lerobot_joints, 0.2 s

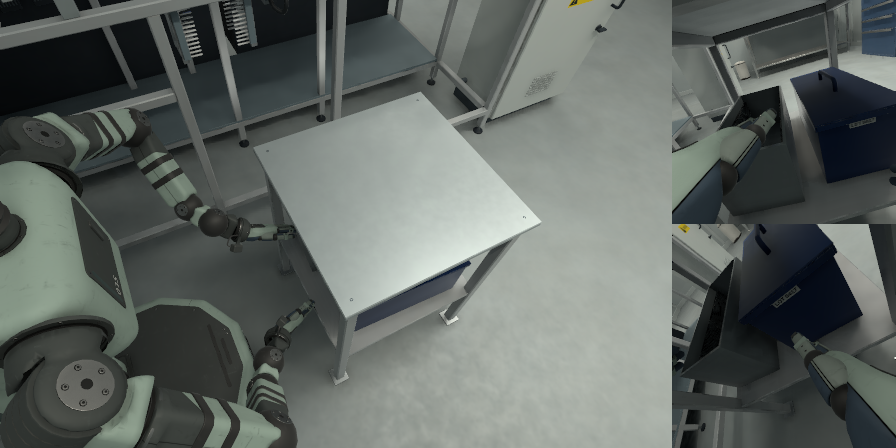R joints 44 27 55 77 -38 9 1, 397 8 163, 11 99 -12, 77 -16 -62, 25, tips 46 87 63, 22 120 81, 4 129 86, -14 122 82. L joints 41 49 75 104 -29 37 -73, 432 117 202, 20 -53 -82, -97 -24 -9, 25, tips 46 -87 63, 22 -120 81, 3 -129 86, -14 -121 82. Torso joints 481. Camera 296 -414 1172, 27 47 -84, 89 -46 3
{"right_j1.pos": 43.7, "right_j2.pos": 26.9, "right_j3.pos": 54.7, "right_j4.pos": 77.0, "right_j5.pos": -38.0, "right_j6.pos": 9.0, "right_j7.pos": 0.6, "right_grip.pos": 31, "right_thumb_x.pos": 46.5, "right_thumb_y.pos": 87.4, "right_thumb_z.pos": 62.6, "right_index_x.pos": 22.3, "right_index_y.pos": 120.4, "right_index_z.pos": 81.0, "right_middle_x.pos": 3.7, "right_middle_y.pos": 128.9, "right_middle_z.pos": 85.8, "right_ring_x.pos": -14.4, "right_ring_y.pos": 122.4, "right_ring_z.pos": 81.5, "left_j1.pos": 41.3, "left_j2.pos": 48.6, "left_j3.pos": 75.1, "left_j4.pos": 104.5, "left_j5.pos": -29.2, "left_j6.pos": 37.5, "left_j7.pos": -73.0, "left_grip.pos": 31, "left_thumb_x.pos": 46.2, "left_thumb_y.pos": -87.1, "left_thumb_z.pos": 62.6, "left_index_x.pos": 22.5, "left_index_y.pos": -120.3, "left_index_z.pos": 81.2, "left_middle_x.pos": 3.5, "left_middle_y.pos": -129.0, "left_middle_z.pos": 85.6, "left_ring_x.pos": -14.5, "left_ring_y.pos": -121.3, "left_ring_z.pos": 82.2, "t1.pos": 480.5}

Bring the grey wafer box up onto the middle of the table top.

{"right_j1.pos": 45.0, "right_j2.pos": 26.5, "right_j3.pos": 54.2, "right_j4.pos": 79.6, "right_j5.pos": -37.0, "right_j6.pos": 10.3, "right_j7.pos": -0.4, "right_grip.pos": 31, "right_thumb_x.pos": 46.4, "right_thumb_y.pos": 86.8, "right_thumb_z.pos": 62.4, "right_index_x.pos": 23.0, "right_index_y.pos": 121.2, "right_index_z.pos": 80.7, "right_middle_x.pos": 3.8, "right_middle_y.pos": 129.0, "right_middle_z.pos": 85.7, "right_ring_x.pos": -14.5, "right_ring_y.pos": 123.3, "right_ring_z.pos": 80.8, "left_j1.pos": 43.6, "left_j2.pos": 49.4, "left_j3.pos": 71.8, "left_j4.pos": 104.5, "left_j5.pos": -36.3, "left_j6.pos": 40.9, "left_j7.pos": -89.3, "left_grip.pos": 31, "left_thumb_x.pos": 46.3, "left_thumb_y.pos": -87.1, "left_thumb_z.pos": 62.6, "left_index_x.pos": 22.6, "left_index_y.pos": -120.3, "left_index_z.pos": 81.3, "left_middle_x.pos": 2.9, "left_middle_y.pos": -128.4, "left_middle_z.pos": 86.2, "left_ring_x.pos": -14.8, "left_ring_y.pos": -121.1, "left_ring_z.pos": 82.5, "t1.pos": 480.2}
